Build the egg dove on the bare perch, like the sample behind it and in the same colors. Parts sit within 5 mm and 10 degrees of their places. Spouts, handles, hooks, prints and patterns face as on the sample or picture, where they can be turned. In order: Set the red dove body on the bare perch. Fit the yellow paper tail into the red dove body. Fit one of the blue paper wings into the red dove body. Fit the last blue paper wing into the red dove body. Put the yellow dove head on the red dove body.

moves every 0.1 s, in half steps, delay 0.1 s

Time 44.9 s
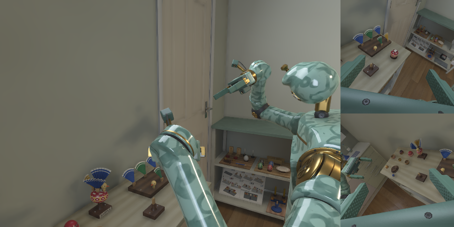C513 R545537481418541460473535590110e613567547 L499568404506541591600498495110e528599318

hold
R502494500 L502494500e503486493
R504482497e512478500 L504480499e511464482
R506466497e522460498 L504466497e516442475
R506454497500500502500e522450498 L504454497500500502500e518430474
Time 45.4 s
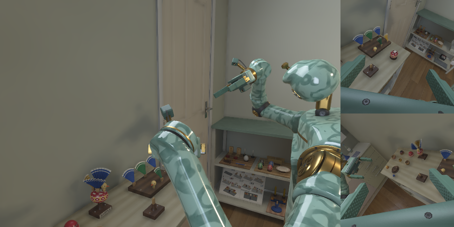C513 R545533480418541460473535590110e615562547 L499564404506541591600498495110e530591315

R504446499e519444494 L504446497e512424479
R502450502e515448495 L500450500e511432484
R500458500e513456495 L500458500e510442490
R500460500e513456494 L500460500e511446492
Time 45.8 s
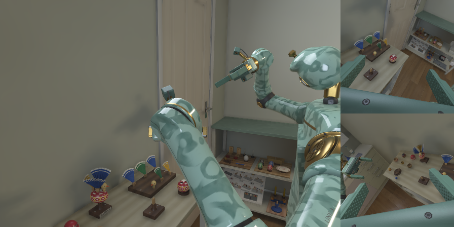C513 R546522480418540460473534590110e619551545 L499553404506541591600498495110e533576311

R500456500e513454494 L500456500e509442492
R500456500e511452494 L500454500e507442493
R500460502e511456496 L500460500e507448493
R498466502e509462496 L498468500e507454495
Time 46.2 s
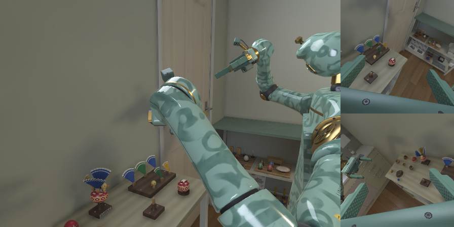C513 R546513480418540460473534590110e622541544 L499544404506541591600498495110e534564310

R498474500500500498500e512466498 L498472500500500498500e509454492
R500486500e512478500 L500486500e509464492
R500496502 L500496500e505484495
L500500502
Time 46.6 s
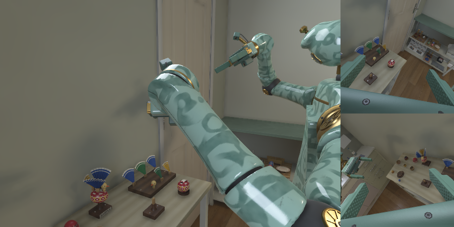C513 R545509481418541460473535590110e624536544 L499540404506541591600498494110e536557308

hold
hold
hold
B501498498
